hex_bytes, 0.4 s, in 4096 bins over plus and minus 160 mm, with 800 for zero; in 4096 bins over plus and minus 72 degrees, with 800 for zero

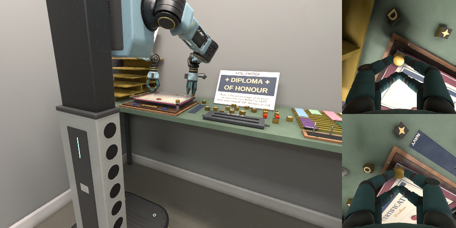R 134 202 1165, -8 100 0, 5 1 -100, 15, tips 18 -15 130, 19 16 131, -19 5 127, -19 -5 127. L -132 207 1298, -6 100 -2, 100 6 -2, 15, tips 19 15 129, 19 -16 130, -19 -5 126, -19 5 126. Base. Camera 1074, 0 29 96, 100 -2 0

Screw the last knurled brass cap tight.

80A7BC7FD81F8019D1FEB80080080080080080080080080080080080080D7BE7FB82C7FAA03FF87FA80C813800800800800800800800800800800800800
